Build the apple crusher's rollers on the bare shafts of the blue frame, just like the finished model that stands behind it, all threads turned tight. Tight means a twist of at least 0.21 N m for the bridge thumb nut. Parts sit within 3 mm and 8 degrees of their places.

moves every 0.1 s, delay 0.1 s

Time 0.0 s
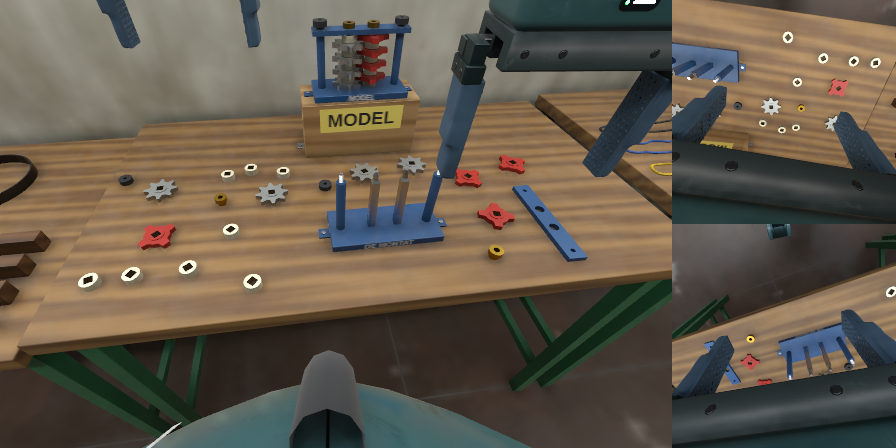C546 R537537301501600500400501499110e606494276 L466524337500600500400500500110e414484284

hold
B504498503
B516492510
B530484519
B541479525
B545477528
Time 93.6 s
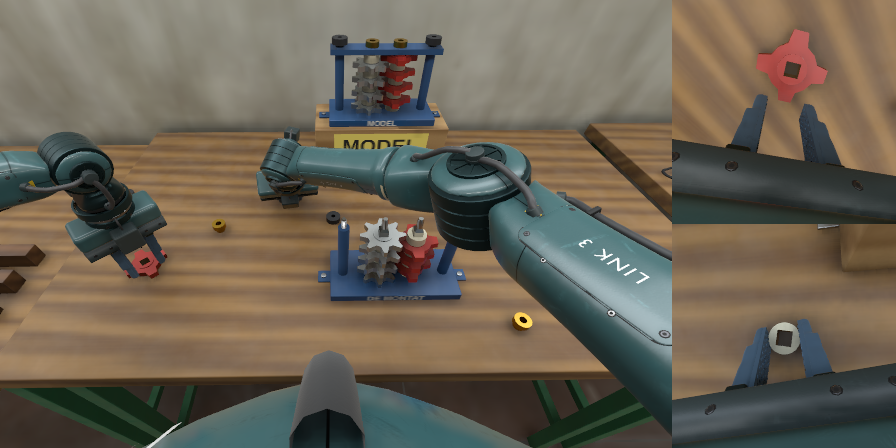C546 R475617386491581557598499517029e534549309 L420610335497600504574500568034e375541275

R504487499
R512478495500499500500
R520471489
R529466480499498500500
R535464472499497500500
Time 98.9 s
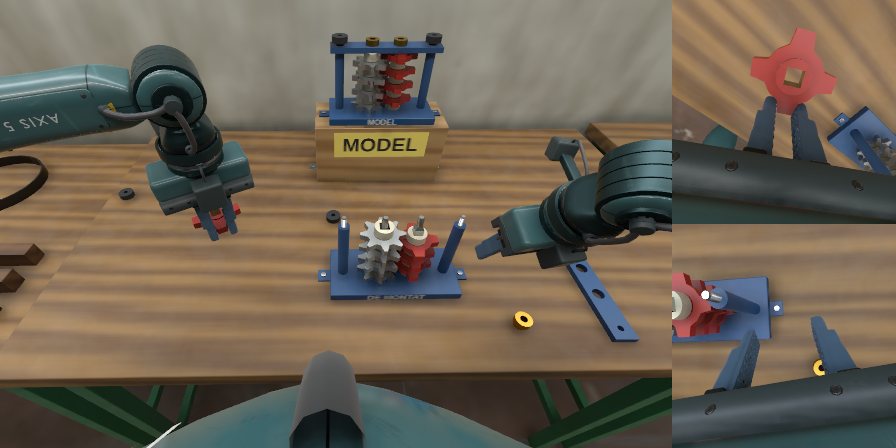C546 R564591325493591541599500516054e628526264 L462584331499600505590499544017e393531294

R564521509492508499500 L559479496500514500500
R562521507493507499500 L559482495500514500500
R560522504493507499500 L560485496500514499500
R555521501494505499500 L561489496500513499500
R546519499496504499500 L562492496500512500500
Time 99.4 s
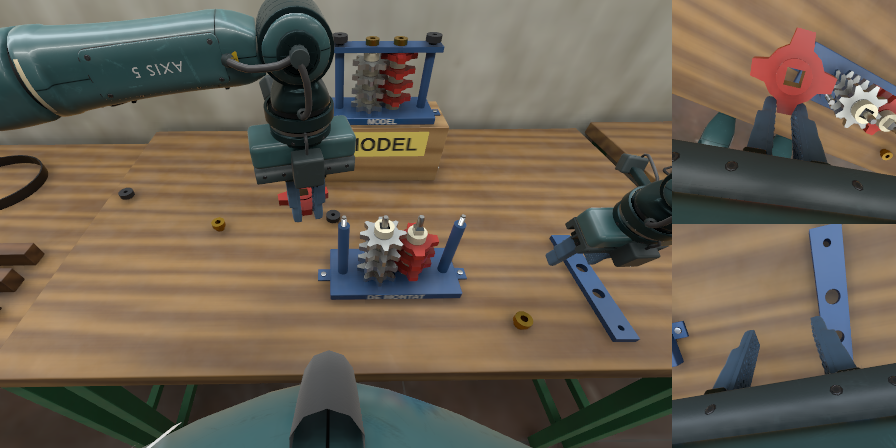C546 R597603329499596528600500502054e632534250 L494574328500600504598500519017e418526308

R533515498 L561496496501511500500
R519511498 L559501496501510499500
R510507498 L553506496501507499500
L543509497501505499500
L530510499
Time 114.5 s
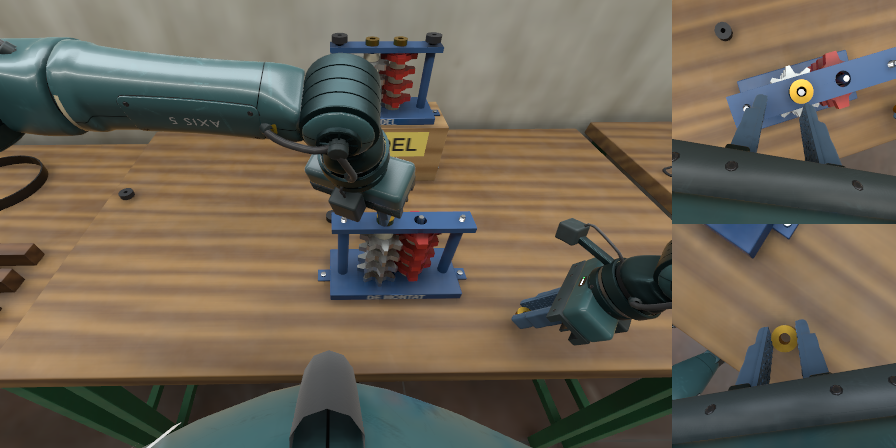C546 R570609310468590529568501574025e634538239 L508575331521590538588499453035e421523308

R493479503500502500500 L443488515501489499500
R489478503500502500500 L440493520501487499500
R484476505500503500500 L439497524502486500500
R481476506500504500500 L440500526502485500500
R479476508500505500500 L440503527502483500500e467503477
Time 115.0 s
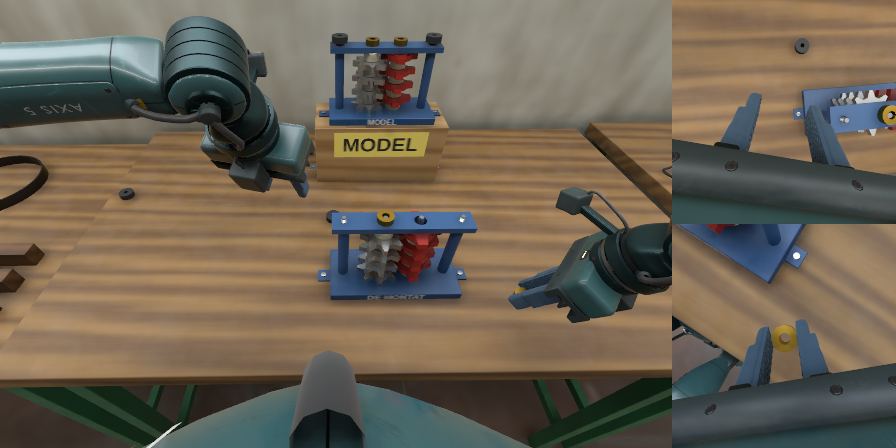C546 R565599312470590530571500571025e634537242 L480572341513588545596499473046e401524299

R477476508501505500500 L440505528503482500500
R475476509501505500500 L441507528503482500500
R474478509500506500500e491485533 L441511528503482500500
R474479510500506500500e487481535 L442512528503481501500
R475479511500506500500e485481534 L442514528503481501500
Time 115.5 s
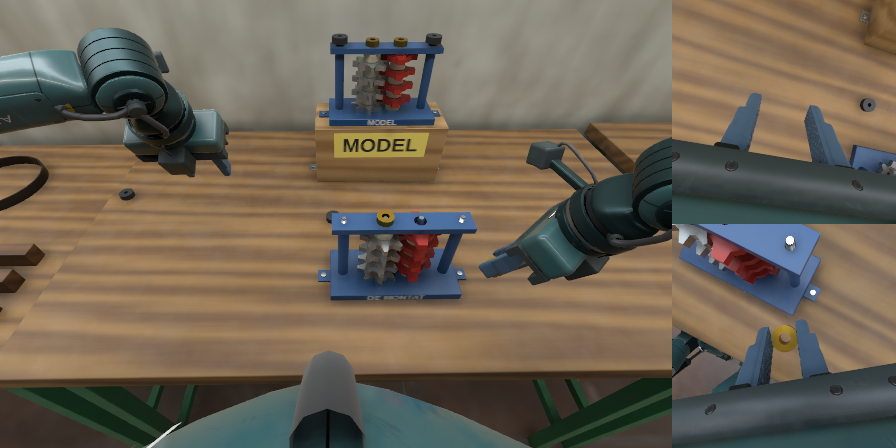C546 R551585317474590534578500562025e629530260 L445576358496586551600499510046e385529287

R475480512500505500500e484484533 L443517528503481501500
R474481513500505500500 L444519528503482501500
R474484514501505500500 L445522527503483501500
R476486515501504500500 L446523527503484502500
R480489515500503501500 L447524527503485502500e505508506
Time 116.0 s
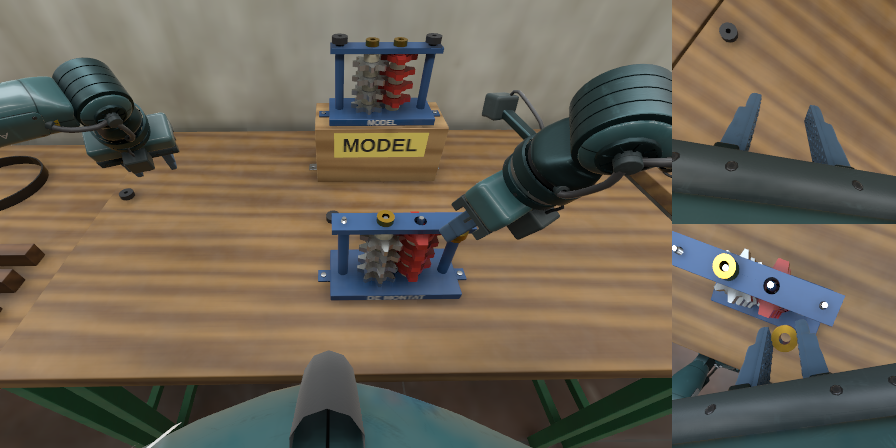C546 R539577323478590536584499555025e622523275 L417586372479584551592499539046e383533285

R483492516500503501500 L449527526502486501500
R487496516 L452528525502488501500
R491499515501501500500 L455530523502490501500
R495501513 L464527519502493501500
R497503510500501500500 L474522515501495501500
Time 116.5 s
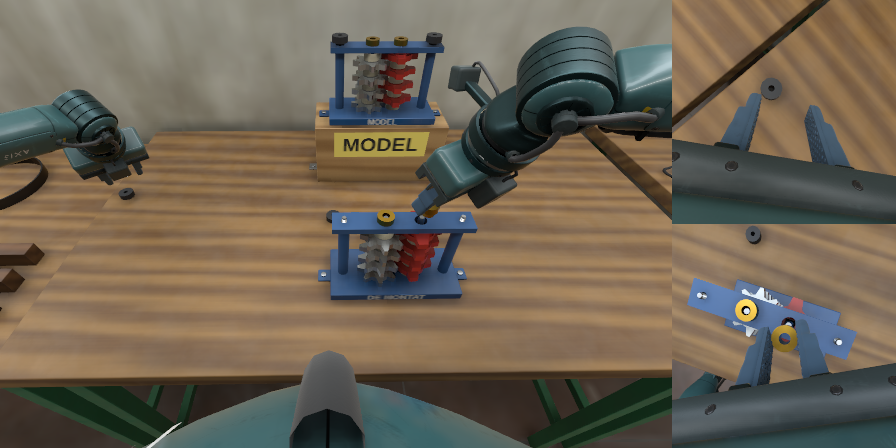C546 R531574332479590538586499551025e613520285 L389602387466581547580499560046e388541290

R499502507 L484516510
R500502504 L493511506
R500501502 L498505503
hold
L501500500
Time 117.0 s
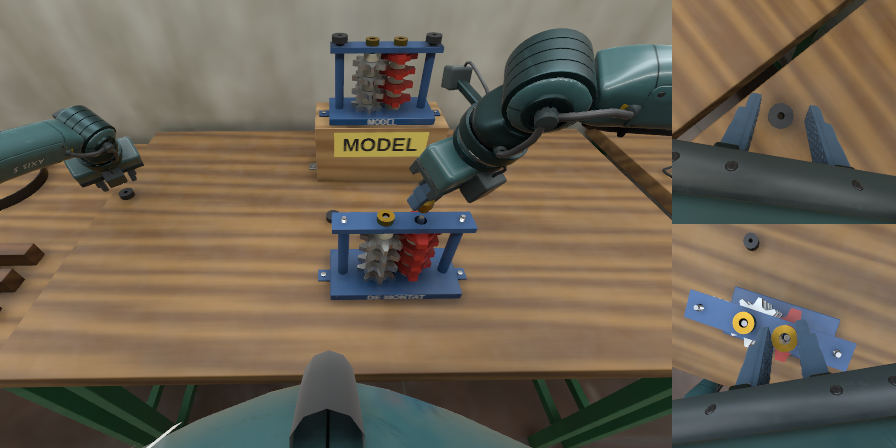C546 R531575335479590538586499551025e612520287 L384607390464581546579499562046e391544293

hold
hold
R500502499 L500501500500501500500
R501504498499500500500 L500502500500502500500
R501506498e499498500 L500503500500503500500
R500505499 L500504500500504500500
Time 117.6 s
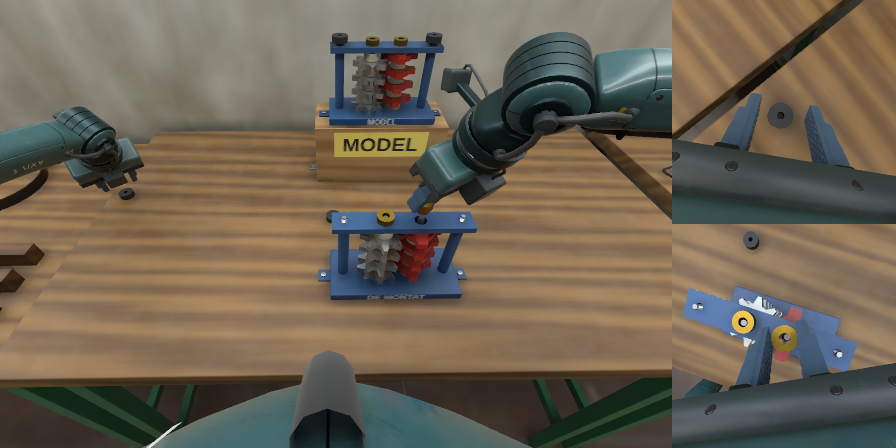C546 R531576334479590537586499551025e612520287 L384608390465581547580499560046e390544292

R500503500 L500505500500507500500
R500503500 L501505501500508500500
R500503500 L501505501501509500500
R500503500 L501506501501507500500
R500503500 L500506500
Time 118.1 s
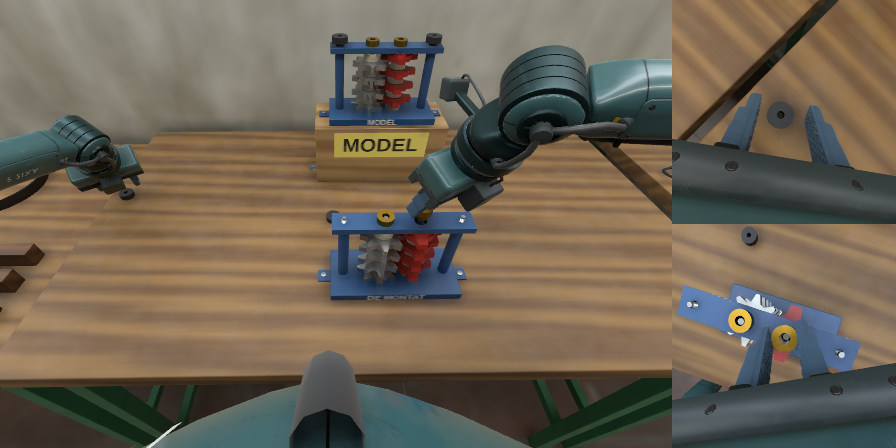C546 R531578334479591537586500551025e612520287 L385611390471581552587499550046e389545290

R500503500 L500506500500501500500
R500502500 L500506500500501500500
R500502500 L500506500
R500504500 L500505500
R500505500 L500504500
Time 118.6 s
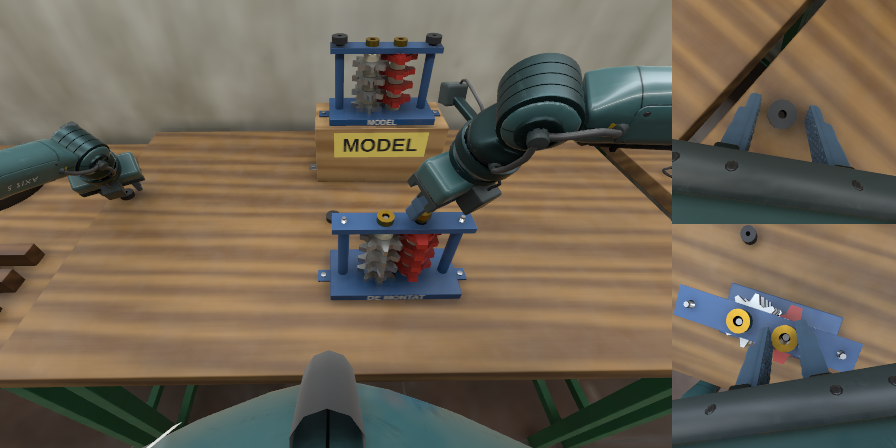C546 R531579334479591537586500551025e612521287 L385614390473581553588499547046e389547290

R500506500 L500503500
R500506500
R500504500
hold
L500500500499500500460
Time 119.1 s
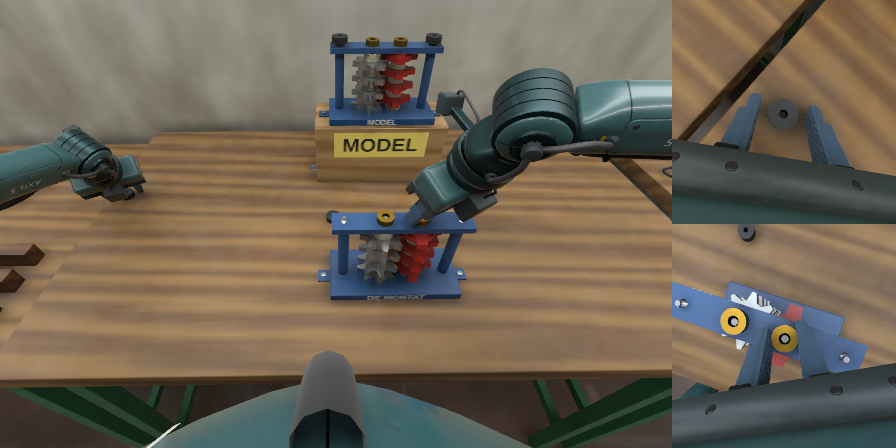C546 R531582334479590537586500551025e612522287 L385615390473580553588499547046e389548290

L500500500499500500460
L500499500500500500460
L500500500500501500466
hold
L500500500500500500500
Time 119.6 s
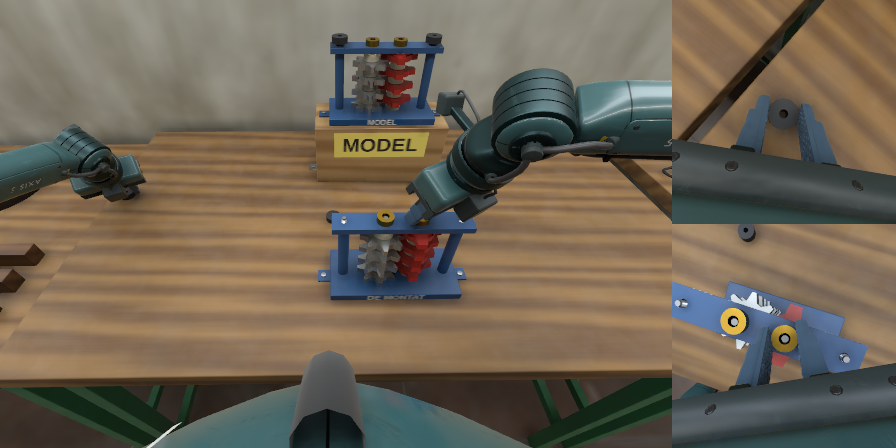C546 R531582334479590537586500551025e612522287 L385615390474581552589499546029e389548290

hold
hold
R500501500500500500510
hold
hold
R500501500
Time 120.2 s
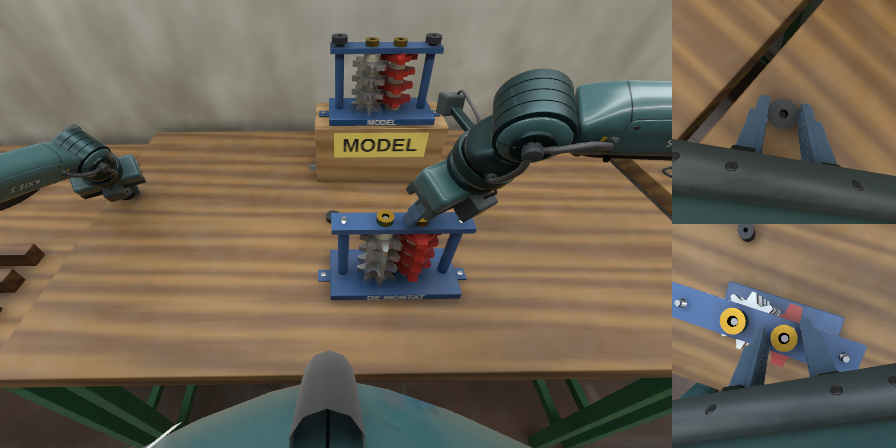C546 R531582334479590537586500551034e612522287 L385615390473581552589499546029e389548290

hold
R502499497 L501497499
R504497493 L504492498
R510493485499500499500 L512486495500501500500
R518490476497500498500 L523483490500502500500
R527493472495500497500 L537480484500505500500
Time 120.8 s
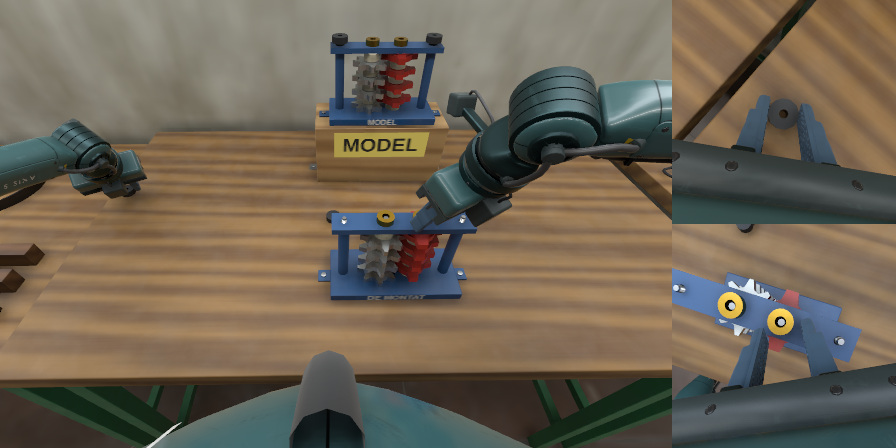C546 R534580329480591536586499551035e614522285 L389611388474581553589499545029e388546289

R536500472492499495500 L547479480500508500500e489485489
R543509480489499493500 L554479477500511500500e492486493
R549516491486500492500 L558480476500513500500e494489494
R551521505485501491500 L559481475499515499500e496492496
R550524518485500491500 L560481475499517499500e498492498
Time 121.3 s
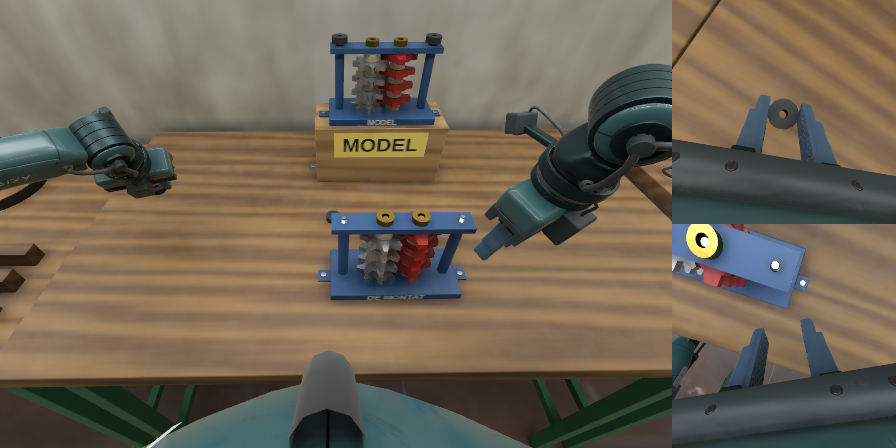C546 R556584319490598518586500551035e624525271 L416600376484580557596499528029e382539285

R543522525487500492500 L561482475499518500500e501493502
R532517527491500494500 L561482475500519500500e504493505
R521512523495500497500 L561483474500519500500e506493507
R513507516498500498500 L561483474499519500500e510492511
R506504509e497500505 L562482474499519499500e514491513
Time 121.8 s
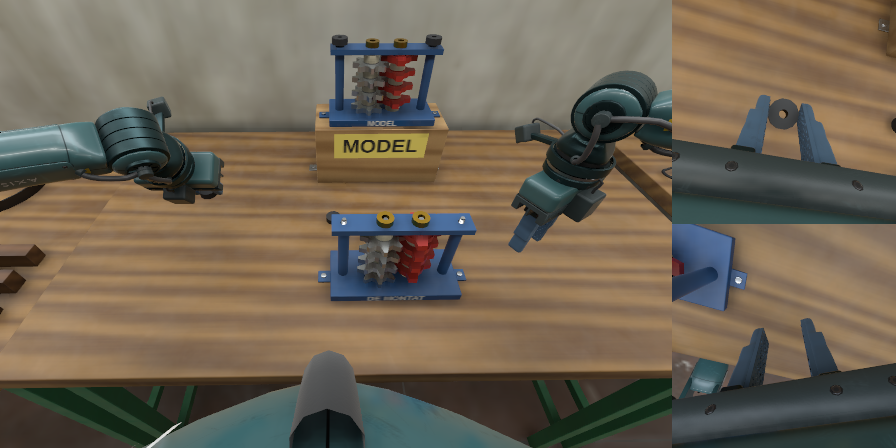C546 R574593331500600500586501551035e623527275 L448590361504580559600500494029e384536286

L562483473500519499500e515491515
R500499502 L561482473500518500500
L560484473499516500500
L560484473500515500500
L558486474500513500500e535489523
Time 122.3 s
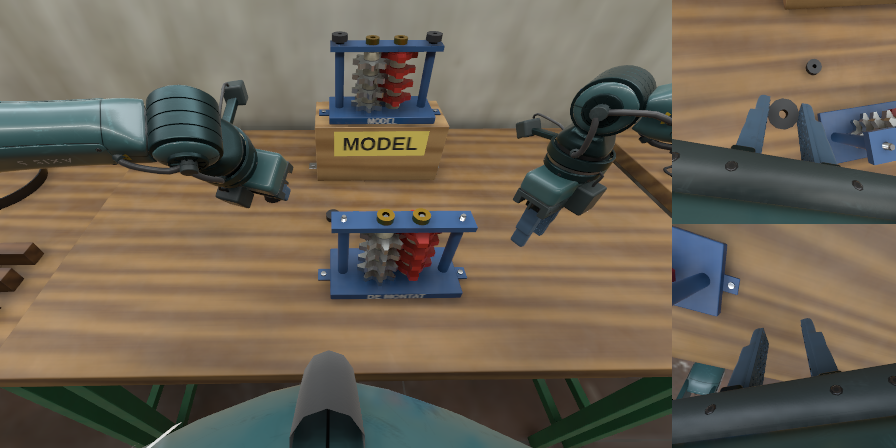C546 R575593333500600500586500551035e622526276 L480579346522581555593500462029e394530295

L552488476500510499500
L544491480500507499500
L532495486500504500500
L520498492500502500500
L510500495
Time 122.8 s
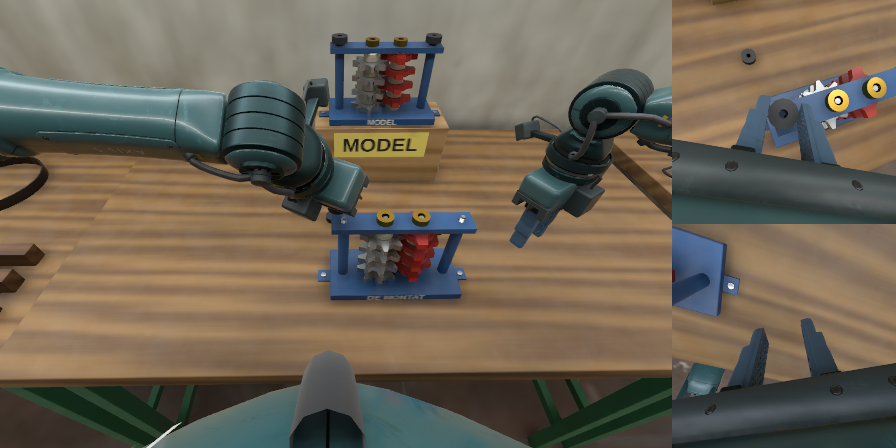C546 R575593333500600500586500551035e621527276 L504575335530581551586500449029e412527306

hold
hold
hold
L500502500
L500504500
L499506500
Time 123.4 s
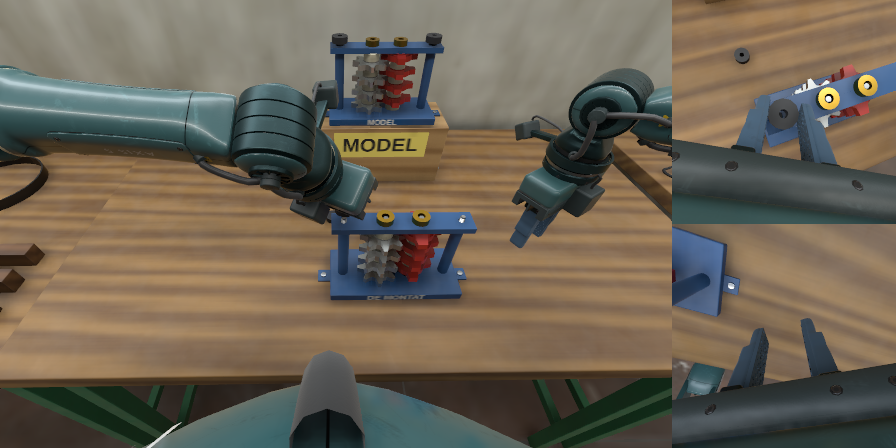C546 R575593333500600500586500551035e622527276 L505576334530581551586499449029e413527306

L499505500
L500503501
L500502500
L500503500
L500503500
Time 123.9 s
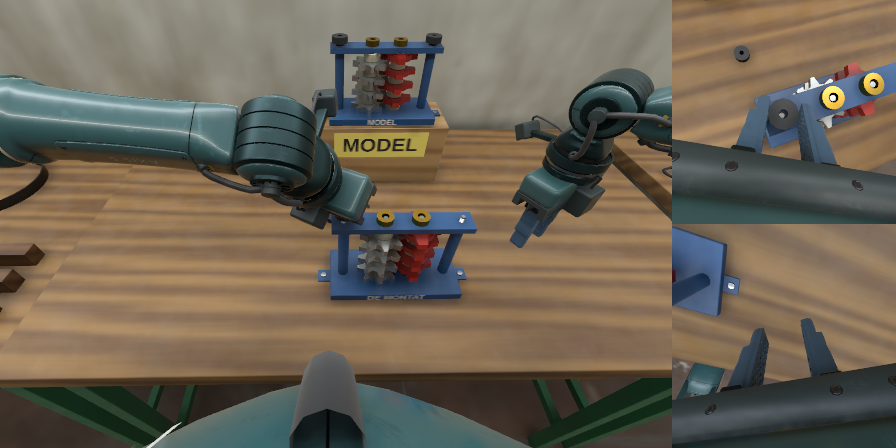C546 R575593333500600500586500551035e622527276 L505578334530581551586499449029e413528306

L500503500
L500503500
L500503501
L500500500
hold
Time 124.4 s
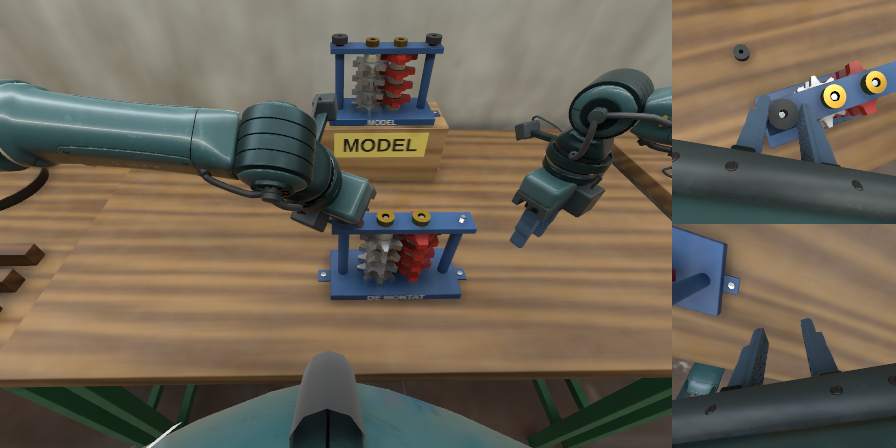C546 R575593333500600500586500551035e622527276 L505579334531580551586499449029e413529306

hold
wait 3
L500500500500500500510
L500500501500500500509
hold
L500500500
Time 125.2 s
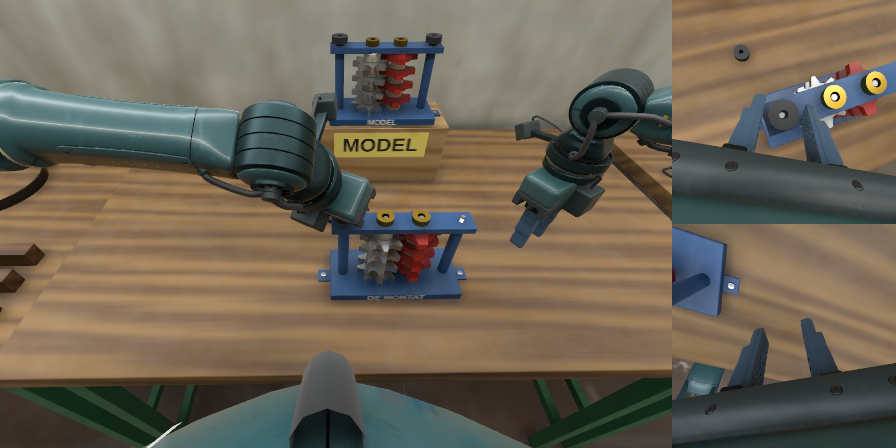C546 R575593333500600500586500551035e622527276 L505579334531580551586499449038e413529306

hold
R497496501 L498498497
R494491503 L496496493
R486483506500499500500 L490492486499497501500
R478476510500498500511 L484488481498494501500
R467469515500495500500 L477488483496489502500
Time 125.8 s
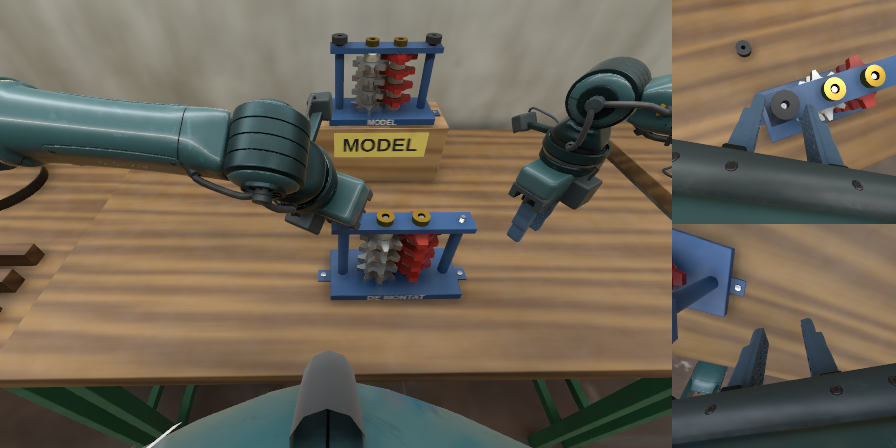C546 R572590334500600500586500552035e620525278 L503577331529581551587500451038e411528305

R457466519500493500500 L471491490494484502500
R449470523500491500500 L466495502492478502500
R445477525500489500500e456484534 L462500511491475503500e490494494
R442488526500487500500e451489533 L464502517492477502500e490496494
R441498526500487500500e448497531 L469504519493482501500
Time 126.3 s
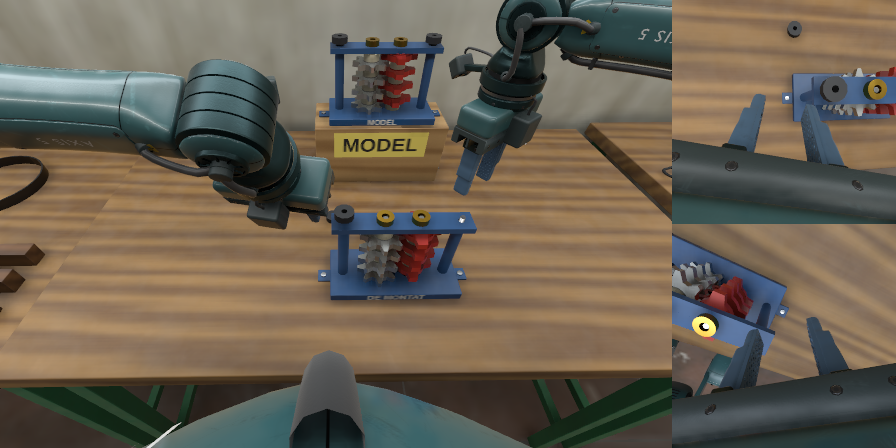C546 R549574345501600500577499563046e603517294 L486573329510587547598499482038e406524302

R442510526500487501500 L478505516496489501500
R444520525501486501500 L487503511
R448531523501487500500 L494501506500499500500
R452539522501488500500
R459546520501489500500
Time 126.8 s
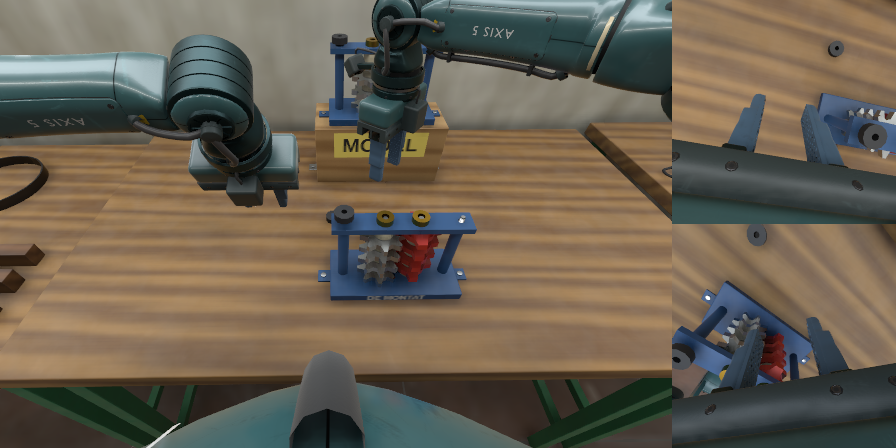C546 R518580360501600500559500580046e573521309 L476575336501590543600500500038e401525300

R465550517501490500500
R473547513501492500500
R481541509501495501500
R490530506
R497520504501499500500
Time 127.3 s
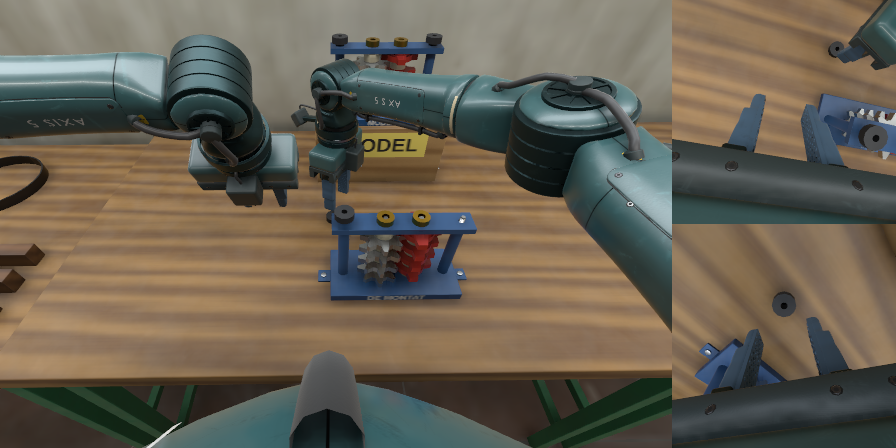C546 R501604368501600500545500589046e549537313 L476575336501590543600499500038e402525300

R499510502
hold
R501501500
hold
hold
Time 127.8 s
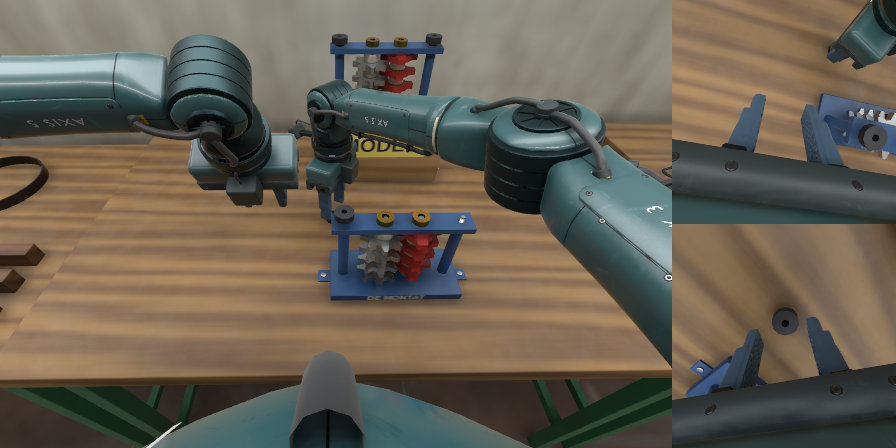C546 R499609369501600501544499590046e547541312 L476575336501590543600499500038e401525300

hold
R500502501
R500504501
R500508500500501500500
R500511500
R500513500500501500500
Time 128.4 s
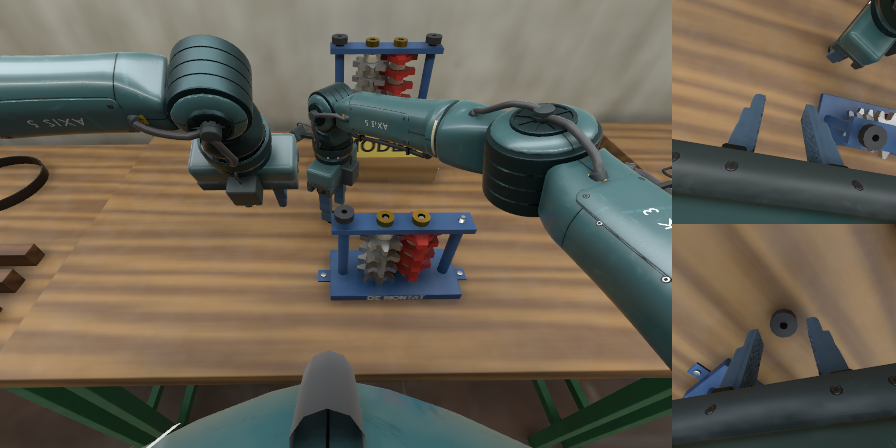C546 R500612369501600501545499589046e546543312 L476575336501590543600499500038e401525300

R500513500
R500509500
R500505500
R500503500
R500501500500500500460
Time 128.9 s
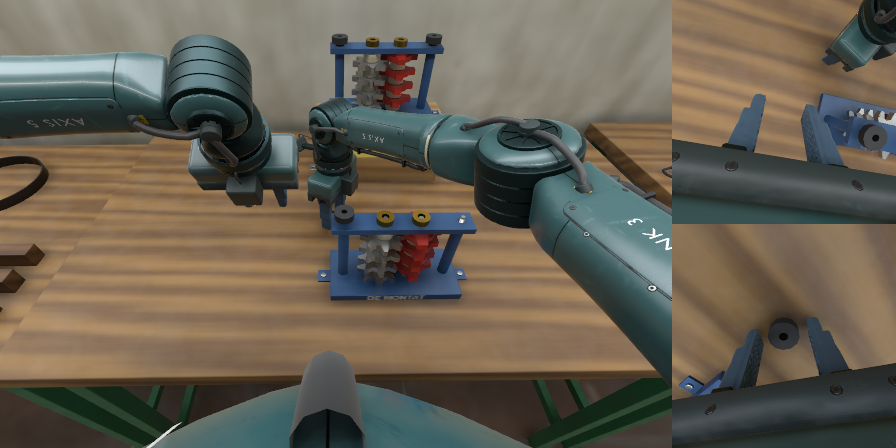C546 R500617369501600501546499589046e545545312 L476575336501590543600499500038e401525300

R500500500500500500460
R500500500500500500460
R500500500500500500467
hold
hold
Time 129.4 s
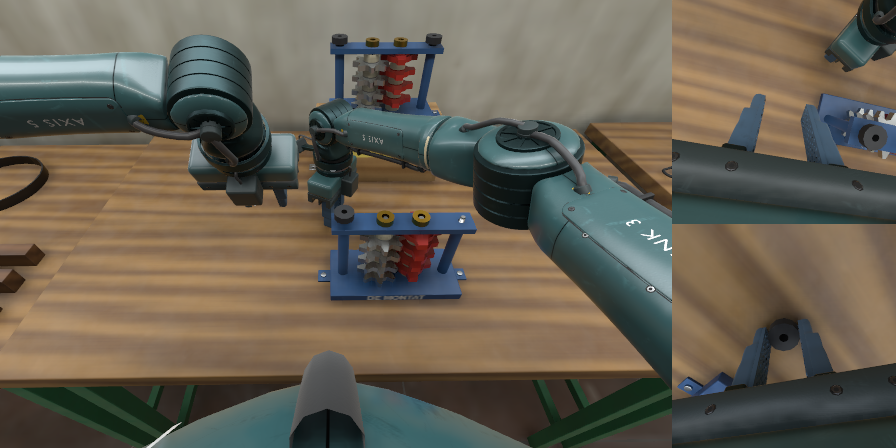C546 R500617369501600501546499589029e545545311 L476575336501590543600499500038e401525300

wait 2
R501495500
R502489500
R509481500500497500500
R516474498500493500500
R526466495500486500500
R534462490500479500500
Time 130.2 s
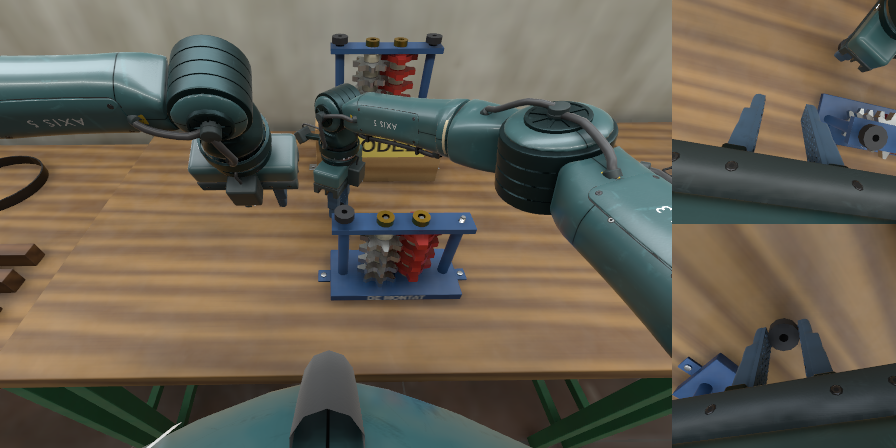C546 R505608368501600501539499592029e556537313 L476575336501590543600499500038e401525300

R539462484499472500500
R539463480499467500500
R538466477499464500500e548477487
R537469474499464500500e545479484
R538471470499464499500
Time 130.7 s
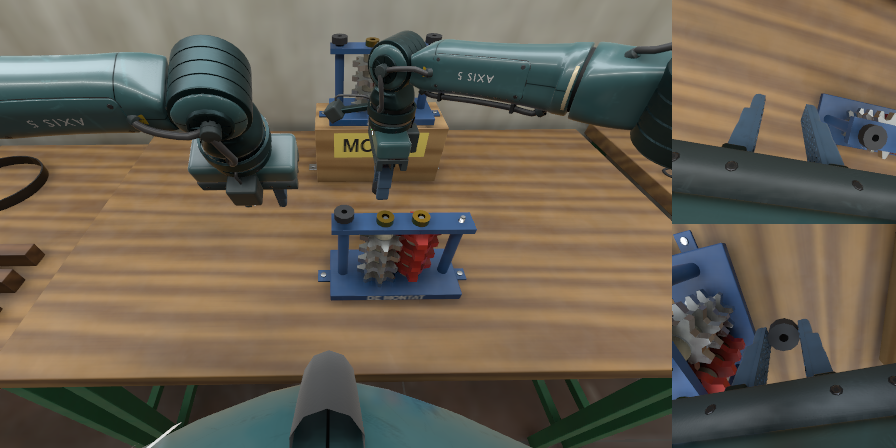C546 R523590359500600502490498599029e578526309 L476575336501590543600499500038e401525300

R538473467499465499500
R536477464499468499500
R532482464499474500500
R527490468499481500500
R520498475499488499500
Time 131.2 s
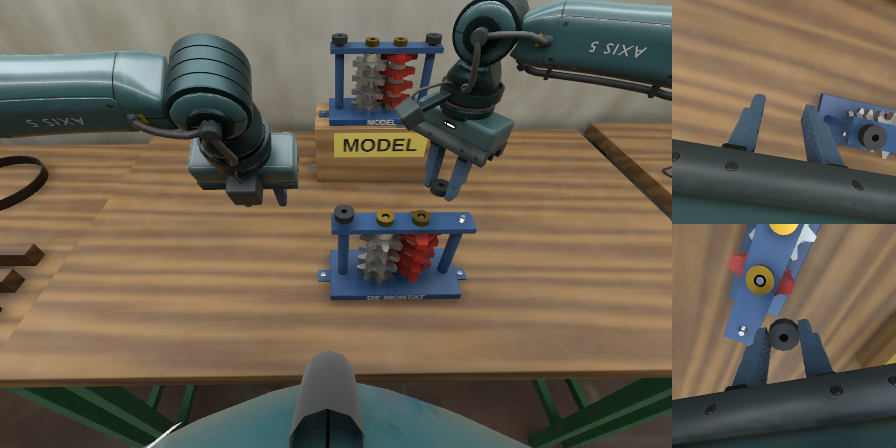C546 R542576341500600501435499576029e602520296 L476575336501590543600499500038e401525300

R511505485499494499500
R505508493
R502506497
hold
hold
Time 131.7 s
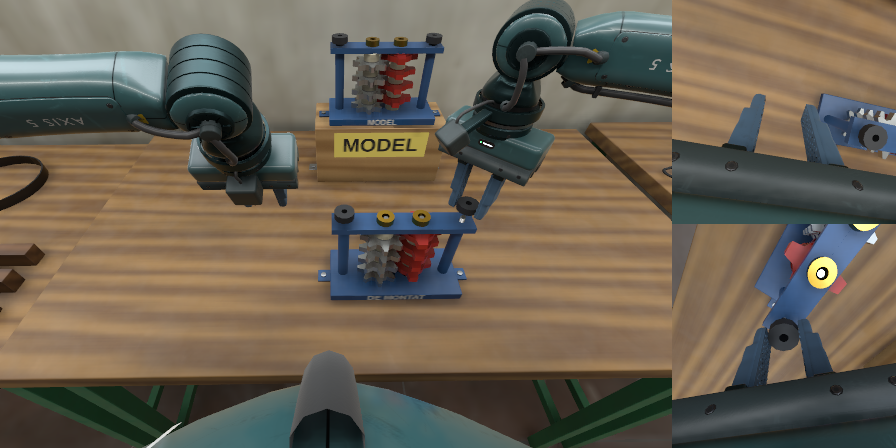C546 R547578333501600500427500568029e609522291 L476575336501590543600499500038e401525300

hold
R500503500
R499505500
R499505500
R500503500
R500503500
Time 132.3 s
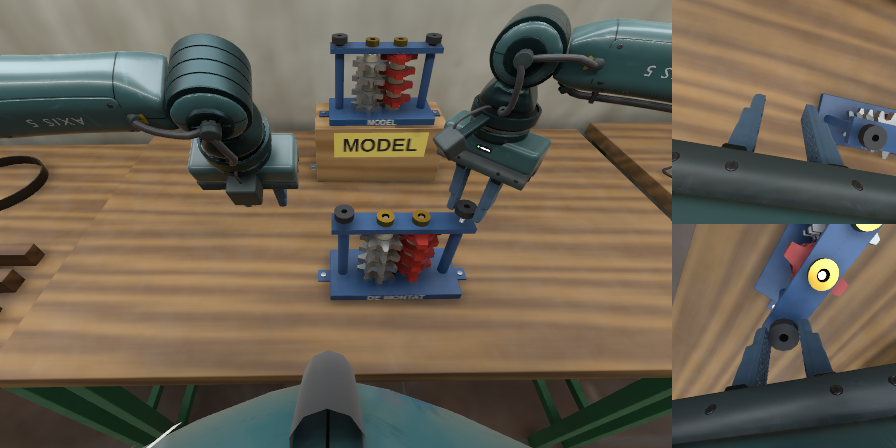C546 R547579333501600500427500569029e609522291 L476575336501590543600499500038e401525300

R500503500
R500503500
R500503500
R500504500
R500500500
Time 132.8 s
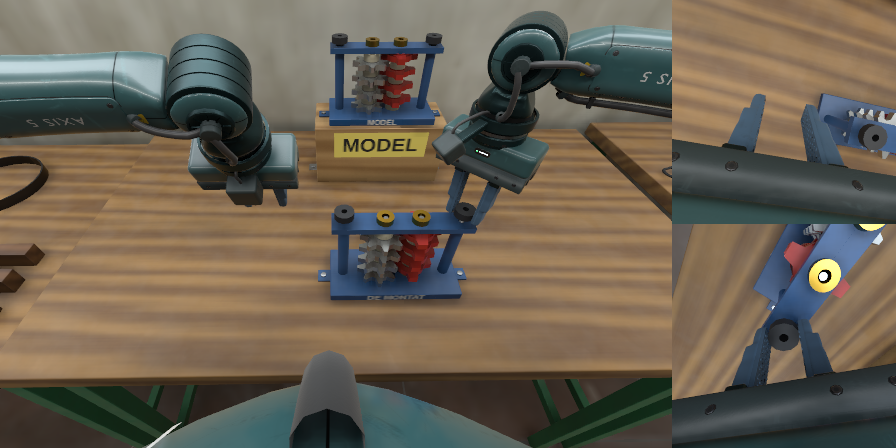C546 R547580333501600501427500569029e609523291 L476575336501590543600499500038e401525300

hold
hold
hold
hold
hold
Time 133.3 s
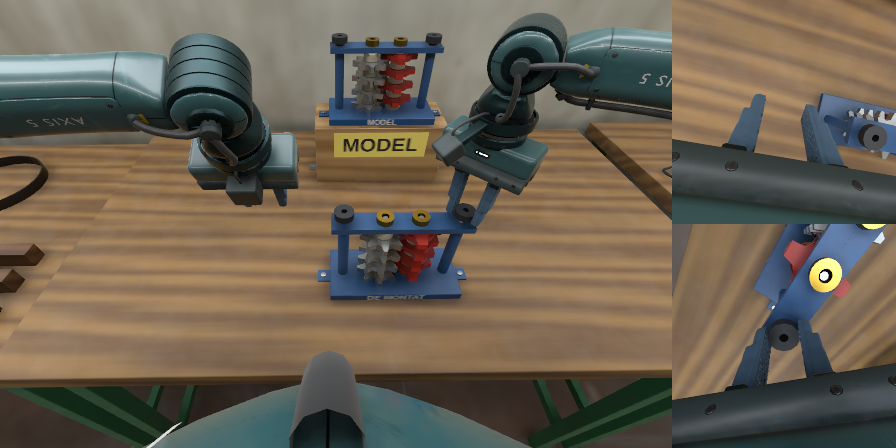C546 R547581333501600501427500569029e609523291 L476575336501590543600499500038e401525300

R500502500
R500504500500500501500
hold
R500503500
R500502500
R500501500
hold
